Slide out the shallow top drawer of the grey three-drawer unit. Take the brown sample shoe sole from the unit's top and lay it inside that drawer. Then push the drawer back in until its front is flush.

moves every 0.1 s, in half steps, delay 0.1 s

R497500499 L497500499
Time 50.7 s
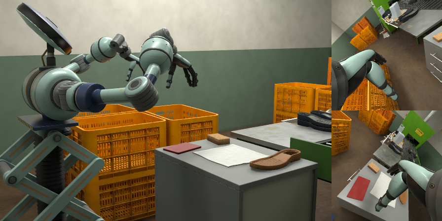C510 R515542650500600499584500554096t515488623i521606624m504606625r487607622e477540568 L464545761500600500416500445096t515512623i521394624m504394625r487393622e379526792

L501506494501504497500t500497501i500503501m500504500r500504500
L508516487502508496500t500493501i500507501m500507500r500507500
L518530480504514492500t500490501i500510501m500510500r500510500
L527544472505522487500t500489500i500510500m500511500r500511500
L531556467508526483500t500489500i500510500m500511500r500511500
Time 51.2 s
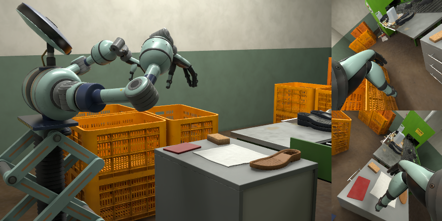C510 R515542650500600499584500554096t515488623i521606624m504606625r487607622e477540568 L467550759504600502412505452086t515504624i521403626m504402625r487402622e380528792

L536564464508530483500t500489500i500510500m500511500r500511500
L539568461509530482500t500495500i500502500m500501500r500506500
L539568461509530482500t500484500i500508500m500504500r500506500
L539568461508532480500t500498500i500502500r500501500
L537566463508532480500t500499500i500504500m500505500r500502500
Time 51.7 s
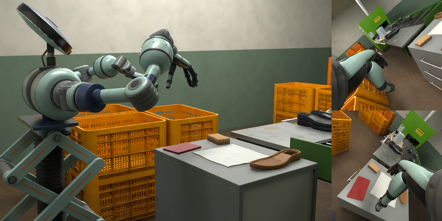C510 R515542650500600499584500554096t515488623i521606624m504606625r487607622e477540568 L479567750522597508405523479059t515487625i521415626m504412625r488415622e382540793

L537568463508532480500t500495500i500504500
L537568463508532483500t500502500i500501500m500502500
L539568464508530483500
L540568463508530480500
L540568463508530480500t500502500
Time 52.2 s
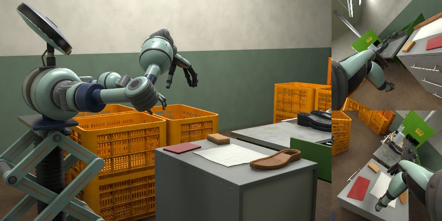C510 R515542650500600499584500554096t515488623i521606624m504606625r487607622e477540568 L491586740539592507408539509057t515489625i521417626m504416625r488416622e385555792

L539568464508530480500
L539568464508532480500
L539570464509532482500
L539568464509530482500
L539568464509530482500
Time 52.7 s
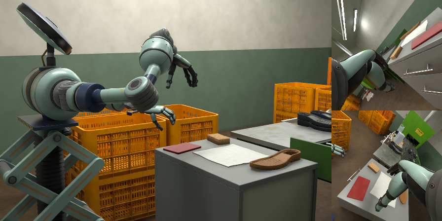C510 R515542650500600499584500554096t515488623i521606624m504606625r487607622e477540568 L503604731555583501423551538058t515490625i521417626m504417625r488416622e389569788

L540568466507532481500e534546458
L541568465507532481500
L537566465508528483500
L534558468508526483500
R498498497 L526544475505522487500
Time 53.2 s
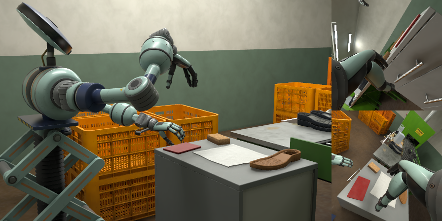C510 R515542650500600499584500554096t515488623i521606624m504606625r487607622e477539568 L514622722567574490446558561058t515490625i521417626m504417625r488416622e397580778

L517532482504516492500
L509516489504508495500e531496471
L501506494e519496482
hold
hold
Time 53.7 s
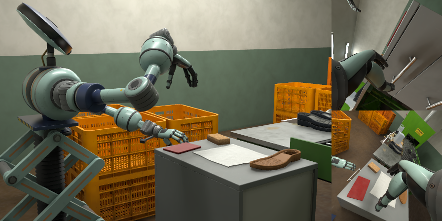C510 R515542649500600499584500554096t515488623i521606624m504606625r487607622e477540568 L518629719570570485456558568058t515490625i521417626m504417625r488416622e403581771

hold
hold
hold
L495498496
hold
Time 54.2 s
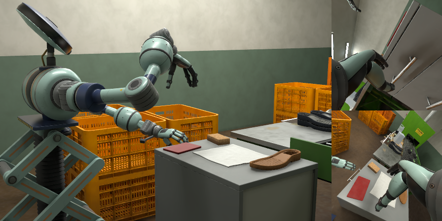C510 R515542650500600499584500554096t515488623i521606624m504606625r487607622e477540568 L518629719570570485456558568058t515490625i521417626m504417625r488416622e403581771

hold
hold
L500508490t500496500i500504500m500504500r500504500
L507520481t500495500i500505500m500505500r500505500
L513534472m500505500r500505500
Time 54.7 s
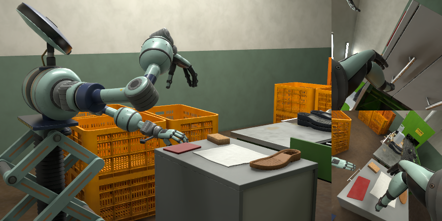C510 R515542650500600499584500554096t515488623i521606624m504606625r487607622e477540568 L519630717569570485456558568055t515488625i521419626m504418625r488418622e403582771

L518540469t500496500i500505500m500505500r500505500
L516540470t500496500i500505500m500505500r500505500
L511534473t500496500i500505500m500505500r500505500
L507528478t500496500i500506500m500505500r500505500
L503520483t500496500i500506500m500505500r500505500
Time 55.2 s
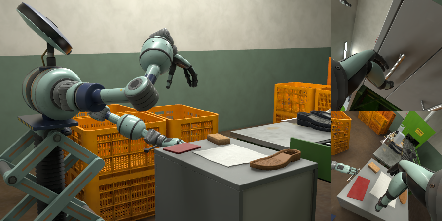C510 R515542650500600499584500554096t515488623i521606624m504606625r487607622e477540568 L524640711569570485456558568041t515482625i521427626m504426625r488425622e408588760

R497498499 L500510490t500495500i500506500m500505500r500505500
Lt500495500i500506500m500505500r500505500
Lt500495500i500506500m500505500r500505500
R499498498 Lt500495500i500506500m500505500r500505500
R509504492502506499500 Lt500495500i500506500m500505500r500505500
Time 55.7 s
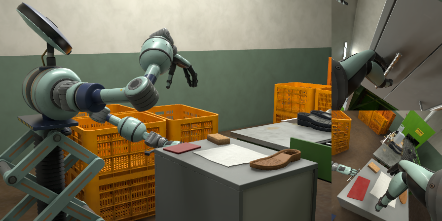C510 R515542650500600499584500554096t515488623i521606624m504606625r487607622e477540568 L525642709570570485456558568025t515475625i521436626m504434625r488433622e410589757

R522512485503512498500 Lt500495500i500506500m500505500r500505500
R537522480508518497500 Lt500495500i500506500m500505500r500505500
R550530474509524496500 L493500500t500495500i500506500m500505500r500505500
R561536468511528495500 L486500512t500494500i500507500m500501500r500505500
R566538465513532494500 L475500531t499494499i500504499m500500499r500505500
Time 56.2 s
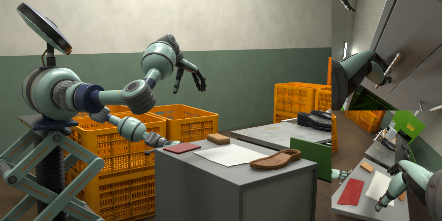C510 R525548645502600505591496541096t515488623i521606624m504606625r487607622e475542565 L524642709570570485456558568012t516468625i521443626m504439626r488441622e410589757

R567538464513534494500 L462500557504500502500t499494499i500504498r500505500
R567538464513534494500 L450502582505498504500t500495500i499508497r500501500
R569538466511532495500 L440504601505498504500i499510497
R567538467511532495500 L436506601505498504500t500497500i499507497m500502499
R570542465513534494500 L439506599505500504500t501489496i499517495m500504499r500501500
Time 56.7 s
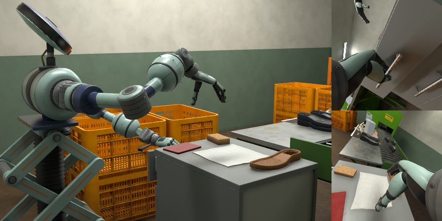C510 R544559637509599514599489511096t515488623i521606624m504606625r487607622e472546561 L514641726569572487455556570008t515462625i521441628m504438626r488444622e401587770

R570542465513534494500 L440504596505500504500t503477489i498523491m500507497r500504499e469462550
R569540466513534494500 L440504596506500506500t504469483i497529488m500511495r501506497
R567538467512534492500 L438504598506500506500t504470484r501506497
R569538466512534492500 L437504596506500506500i497526489m501508497
R569540466511532495500e531510535 L437504596505500504500i497525489r501505498
